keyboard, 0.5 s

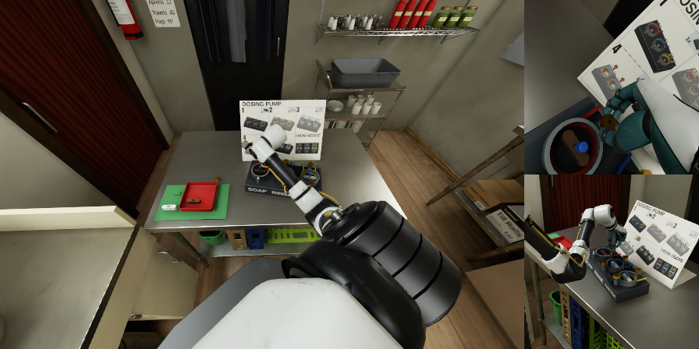R 1 577 584, 1 100 0, -27 0 96, 17, tips 16 30 124, 24 62 125, 6 62 124, -9 41 57, -21 40 52. Base. Head -40 50. Camera 682, 0 77 64, 100 0 0

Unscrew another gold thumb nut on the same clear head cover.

> s1 q51 x15 ring -1 2 -2 little 0 1 0
